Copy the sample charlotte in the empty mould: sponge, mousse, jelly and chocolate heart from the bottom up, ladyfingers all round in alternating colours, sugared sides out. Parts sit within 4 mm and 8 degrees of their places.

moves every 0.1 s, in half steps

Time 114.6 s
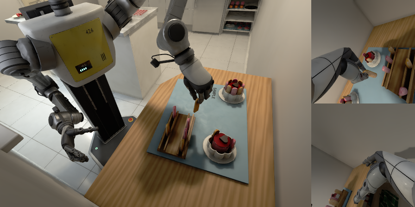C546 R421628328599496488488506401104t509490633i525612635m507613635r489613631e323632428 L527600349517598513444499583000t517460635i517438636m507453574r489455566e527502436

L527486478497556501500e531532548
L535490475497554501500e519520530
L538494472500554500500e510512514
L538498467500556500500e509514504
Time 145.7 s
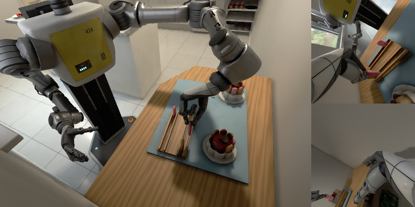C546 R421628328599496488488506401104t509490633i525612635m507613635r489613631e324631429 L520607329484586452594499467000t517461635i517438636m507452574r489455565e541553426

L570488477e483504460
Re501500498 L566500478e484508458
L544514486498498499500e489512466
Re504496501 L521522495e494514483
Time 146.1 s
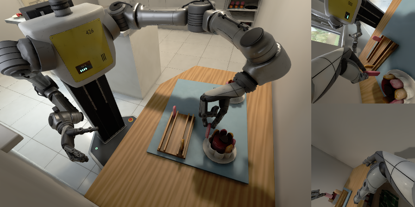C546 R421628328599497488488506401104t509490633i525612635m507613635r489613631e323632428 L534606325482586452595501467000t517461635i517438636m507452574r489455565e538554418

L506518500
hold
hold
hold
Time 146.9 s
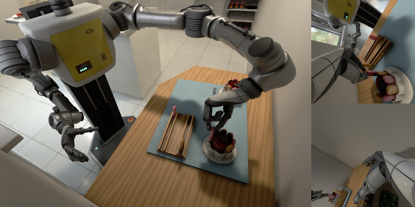C546 R421628328599497487488506401104t509490633i525612635m507613635r489613631e323632429 L537610324481587454594502466000t517461635i517438636m507452574r489455565e536557413

L506514496
L502514501500500500500
L501514503502500505500
L500516500504500508500
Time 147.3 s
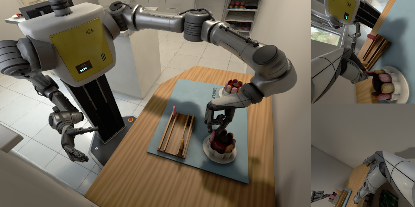C546 R421628328599497488488506401104t509490633i525612635m507613635r489613631e323632429 L538614323478587456594506465000t517461635i517438636m507452574r489455565e534559410

L498518499502500507500
L497516501500500500500
L497512503498500495500
L497506503
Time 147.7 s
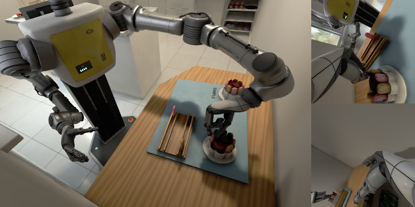C546 R421628328599497488488506401104t509490633i525612635m507613635r489613631e323632429 L538617323478587455594506465000t517461635i517438636m507452574r489455565e533562409

hold
hold
hold
hold
Lt501496499i501505499
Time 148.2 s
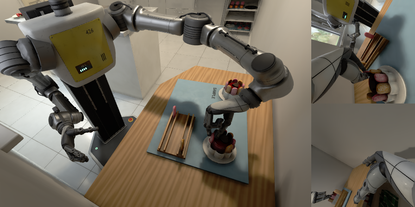C546 R421628328599497488488506401104t509490633i525612635m507613635r489613631e323632429 L538618323478587455594506465000t517461635i517438636m507452574r489455565e533562409

Lt500499500i500502500
Lt500501500i500499500
hold
Lt500501500
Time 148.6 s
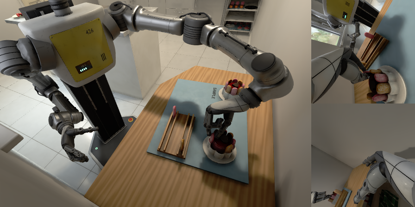C546 R421628328599497488488506401104t509490633i525612635m507613635r489613631e323632429 L538618323478587455594506465001t516462635i517437637m507453574r489455565e533562409

Li500499500
Lt499503500i499497500
Lt499504500i499496500
Lt500502499m500500502r500501502
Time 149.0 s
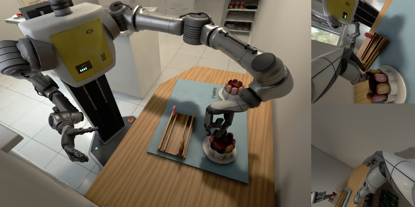C546 R421628328599497488488506401104t509490633i525612635m507613635r489613631e323632429 L538618323478587455594506465004t516464635i517436636m507452574r489455565e533562409

Li500499499r500501504
Lm500500502r500501504
Lt500499500m500500502r500500503
Lm500500502r500500502
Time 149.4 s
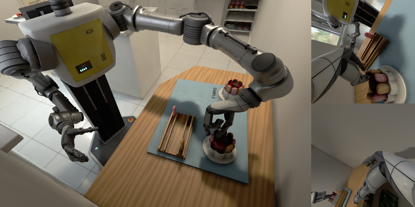C546 R421628328599497488488506401104t509490633i525612635m507613635r489613631e323632429 L538618323478587455594506465006t516465634i517435635m507452577r489456569e533562409

Lm500500502
Lm500500502
hold
hold
hold
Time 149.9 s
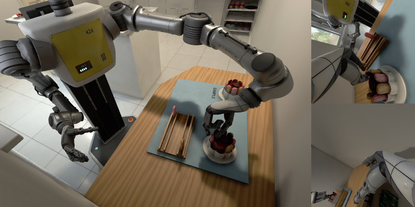C546 R421628328599497488488506401104t509490633i525612635m507613635r489613631e323632429 L538618323478587455594506465005t516464634i517434635m507452580r489456571e533562409

hold
hold
L495482502
L487466501t500502500i500498500
Re501502498 L465460497499500497500t500503500i500497500e511472517
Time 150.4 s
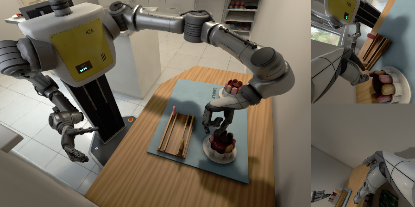C546 R421628328599497488488506401104t509490633i525612635m507613635r489613631e323632429 L537614323478587455594506465005t516465634i517434635m507452580r489456571e534561410

L438466494498500495500
L417480493497500497500
L407494491496500499500
L414508491496500499500e505498510
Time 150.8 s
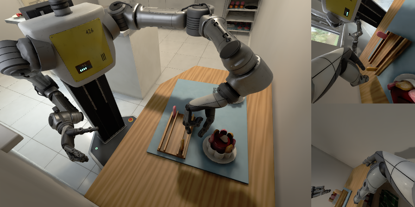C546 R421628328599496488488506401104t509490633i525612635m507613635r489613631e323632429 L519610320482586453594501465009t516467634i517431635m507452580r489456571e537557416

L427518494497500497500
L454524498496500499500
L478528500
L496518500
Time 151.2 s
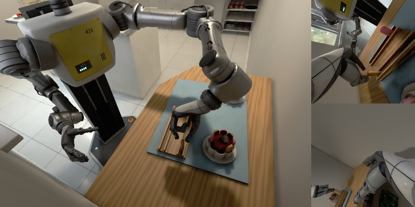C546 R421628328599496488488506401104t509490633i525612635m507613635r489613631e324631429 L511615320483586452594500466009t516467634i517431635m507452580r489456571e537558417

hold
L497498501
hold
hold
hold
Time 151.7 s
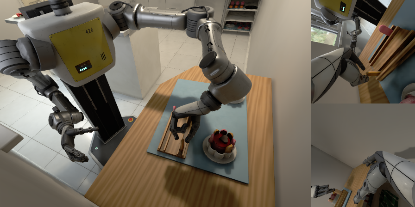C546 R421628328599497488488506401104t509490633i525612635m507613635r489613631e324631429 L510616320482586452594500466009t516467634i517431635m507452580r489456571e537559416

L499506502
L500514500t500498500i499501500
L500516500t500497500
L497514501t500495499i500504499m500501498r500500498
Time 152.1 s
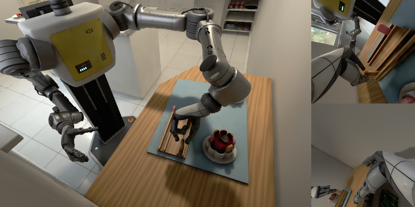C546 R421628328599497488488506401104t509490633i525612635m507613635r489613631e324631429 L511619319482586452594500465007t516466634i516432635m507452580r489456571e537561416

Lt500499500i500501500m500501500r500500501
Lt500496499i500504499m500500499r500500499
L499498502t500501500i500499500m500500501r500500501
Lt500497500i500503500
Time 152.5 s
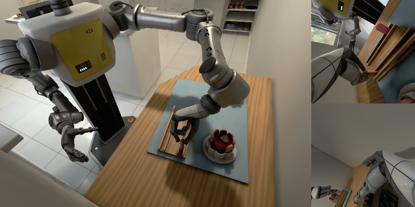C546 R421628328599497488488506401104t509490633i525612635m507613635r489613631e324631429 L511620319482586452594500465002t516463634i517435635m507453579r489456570e537561416

Li500502501
Lt500497501i500503501
Lt501497500i501505500
Lt500499500i500502500
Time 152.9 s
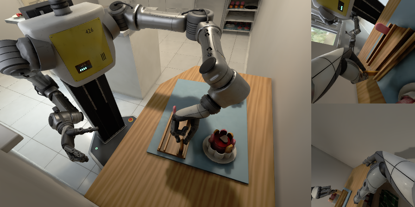C546 R421628328599497488488506401104t509490633i525612635m507613635r489613631e324631429 L511620319482586452594500466000t517461635i517437636m507453580r489456571e537561416

Lt500496498i501505498m500500499r500500499
Lm500500497r500500497
Lt501494498i501506498m500500496
Lr500500497
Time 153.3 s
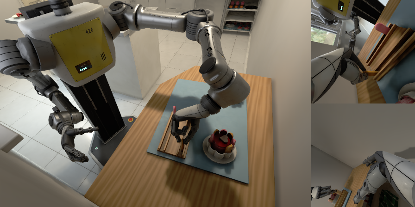C546 R421628328599497488488506401104t509490633i525612635m507613635r489613631e324631429 L511620319482586452594500466000t517461634i517438635m507453577r489456569e537561416

Lm500500497r500499497
hold
hold
L499480502
L500460500500496500500e504474501
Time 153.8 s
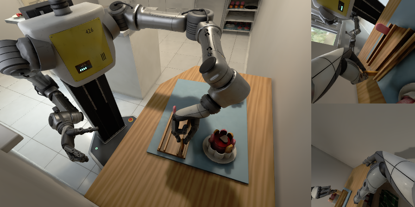C546 R421628328599497488488506401104t509490633i525612635m507613635r489613631e324631429 L511620320482586452594500466000t517461634i517438636m507453574r489455566e537561416

L504446500500482500500e508462520
Re501504498 L513440500500464500500e516456538
L526448499498452499500e519460548
L538464495498448499500e514462542
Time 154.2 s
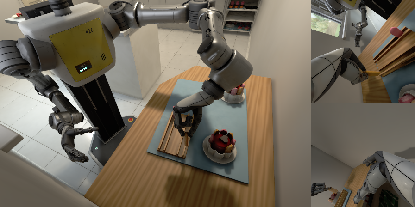C546 R421629328599496488488506401104t509490633i525612635m507613635r489613631e324632429 L513608319492586450599500484000t517461634i517438636m507453574r489455566e540552424

L553478490500448500500
L561490486499448502500
L561500486497450501500
L555504489498454499500e501472515
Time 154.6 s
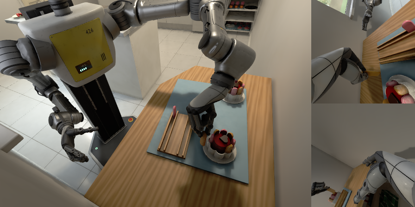C546 R421628328599497488488506401104t509490633i525612635m507613635r489613631e324632429 L528605316514586451596500527000t517461634i517438636m507453574r489455566e542546430

L537514492499466497500
L518522496499480497500
L506518500
L501508503500498500500
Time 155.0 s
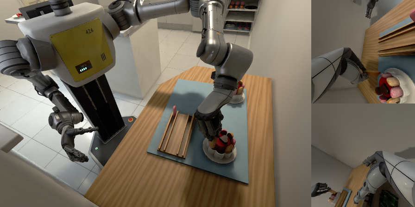C546 R421628328599497488488506401104t509490633i525612635m507613635r489613631e324632429 L534608315522586454590500543000t517461634i517438636m507453574r489455566e542543431

L499500502
hold
hold
hold
L506502507495498502500
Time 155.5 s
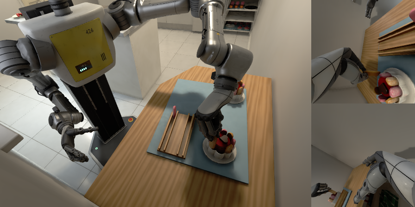C546 R421628328599497488488506401104t509490633i525612635m507613635r489613631e324632429 L534609315522586454590500544000t517461634i517438636m507453574r489455566e542543431

L515506512490496503500
L513512511494496500500
L508516507498498499500
L504516501497500503500
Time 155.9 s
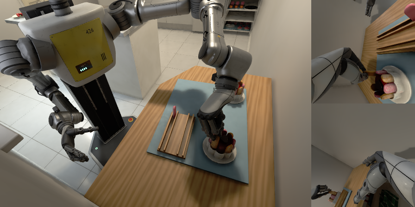C546 R421628328599497488488506401104t509490633i525612635m507613635r489613631e324632429 L537611317523584451589503546000t517461634i517438636m507453574r489455566e543546435

L500516500495500509500
L499518502496500509500
L499520502498500506500
L497518501501500498500
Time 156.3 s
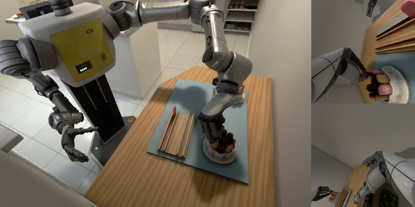C546 R421628328599497488488506401104t509490633i525612635m507613635r489613631e324632429 L537615317518584449589509545000t517461634i517438636m507453574r489455566e544552435

L496516500502500494500e497494490
L496508500
L497502501501500498500
hold
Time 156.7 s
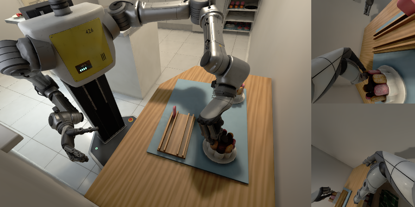C546 R421628328599497488488506401104t509490633i525612635m507613635r489613631e324632429 L537618317520584449589506545000t517461634i517438636m507453574r489455566e543551435

hold
hold
Lt500497500i500502500
Lt500499500i500501500
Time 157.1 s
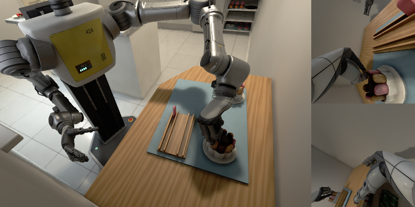C546 R421628328599497488488506401104t509490633i525612635m507613635r489613631e324632429 L537618317520584449589506545000t517461634i517438636m507453574r489455566e543551434

Lt500501500i500500499
Li500499499
Lt500501500
Lt500501499i500498500
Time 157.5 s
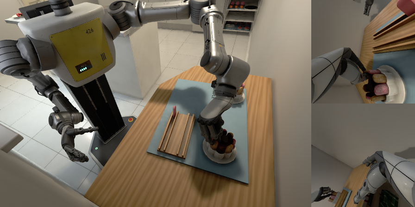C546 R421628328599497488488506401104t509490633i525612635m507613635r489613631e324632429 L537618317520584449589506545001t516462634i517437635m507453574r489455566e543551434

hold
Lt500501500i500498500m500500501r500500501
Lm500500502r500501503
Lm500500502r500501504
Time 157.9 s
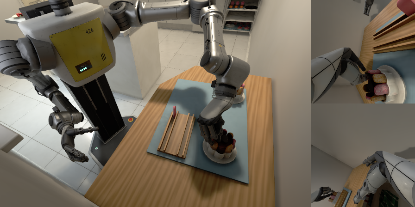C546 R421628328599497488488506401104t509490633i525612635m507613635r489613631e324632429 L537618317520584449589506545003t516463634i517435635m507453575r489455566e543551434

Lt500501500m499500502r500501504
L497488501m499500502
L494470504500502500500m500500502
L487460517503510499500t499503500i499497500m500500502
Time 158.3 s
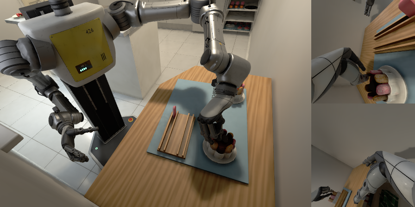C546 R421628328599497488488506401104t509490633i525612635m507613635r489613631e324632429 L537615317520584449589506545004t516464634i517434635m507453578r490457571e543550435

L477462532503522499500m500500502
L467472548504532500500m500500502e505502521
L460488562506536500500e505500527
L453496568504536500500
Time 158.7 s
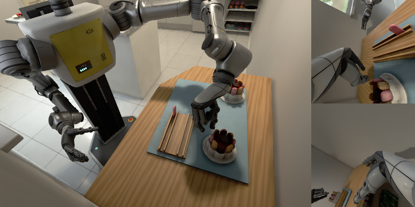C546 R421628328599497488488506401104t509490633i525612635m507613635r489613631e323632429 L530610327510585448596504526008t516467634i516432635m507453580r490457571e544549441

L450498571505536498500
L450498571507536498500
L452500572507536498500e503498527
L451500569505536498500e502498522
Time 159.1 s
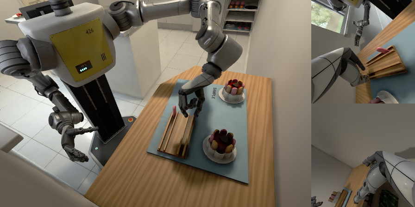C546 R421628328599497488488506401104t509490633i525612635m507613635r489613631e324632429 L519610342498587450600502500009t516467634i516432635m507453580r490457571e546549448

L451500569505536498500e501494520
L451504567507536498500
L456512560505536498500
L467522543505530498500
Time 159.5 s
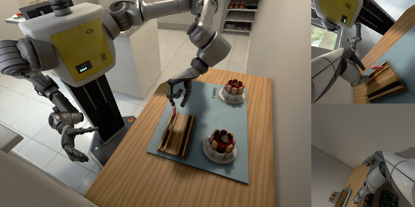C546 R421628328599497488488506401104t509490633i525612635m507613635r489613631e323632429 L509611356488588454597500474009t516467634i516432635m507453580r490457571e546549453

L483530523503518499500
L490526509502510501500
hold
L497502501
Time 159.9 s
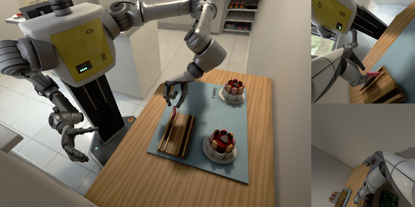C546 R421628328599497488488506401104t509490633i525612635m507613635r489613631e323632429 L507616359484589457594500465009t516467634i516432635m507453580r490457571e546552452

hold
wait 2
L500504500
L502512501501498498500t500498500i500501500
L500514500
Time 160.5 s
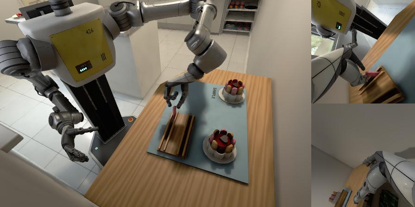C546 R421628328599497488488506401104t509490633i525612635m507613635r489613631e324632429 L507617359484589457594500465009t516467634i516432635m507453580r490457571e546553452

L497512501t500496499i500503499m500500498r500500498e500502500
L497508501t500499500i500502500m499500500r500500501e500498496
Lt500497500i500502500m500500499r499500500
Lt500498500i500502500m500500498r500499498
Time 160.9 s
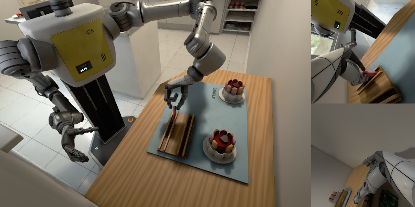C546 R421629328599497488488506401104t509490633i525612635m507613635r489613631e323632428 L507620359485589457594500466004t516464634i517434635m507453579r489457571e546553452

Lt500499500i500501500m500500501r500500501
Lt500497501i500503501
hold
Lt501496500i501505500
